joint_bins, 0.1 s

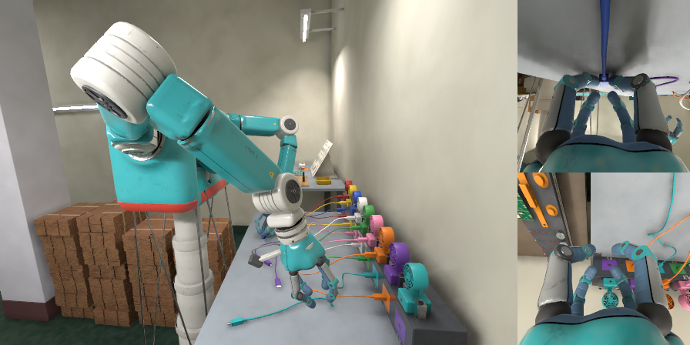R joints 95 75 -124 112 72 -33 9, 464 -362 135, 33 7 -94, 52 82 25, 34, tips 0 -24 123, 24 0 123, 0 24 123, -24 0 123. L joints 80 46 -135 112 25 12 -26, 250 142 20, -26 -66 -71, 84 21 -50, 21, tips 0 18 122, 17 0 121, 0 -17 121, -17 0 121. Torso joints 517. Base. Camera 466 -827 465, -22 96 -19, 97 22 -5

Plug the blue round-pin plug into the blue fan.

128 128 128 128 128 128 128 69 128 128 128 128 128 128 128 128 128 128 128 128 128 128 128 128 128 128 128 0 128 121 124 117 128 121 128 139 122 139 128 122 128 128 128 128
